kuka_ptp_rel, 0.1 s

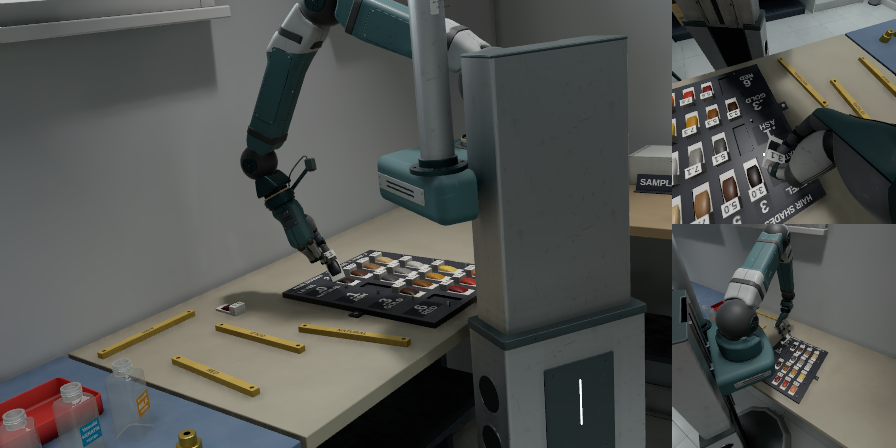R joints -44 54 99 52 -103, 363 238 90, 24 -58 -78, -84 28 -47, 6, tips 16 31 124, 16 62 125, 7 44 65. Torso joints 799. Base. Camera -1137 708 582, 92 -31 -26, -34 -93 -11

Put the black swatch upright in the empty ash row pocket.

PTP_REL {A1 1.17, A2 1.77, A3 -1.20, A4 4.38, A5 -8.50}
GRIP(0.0)
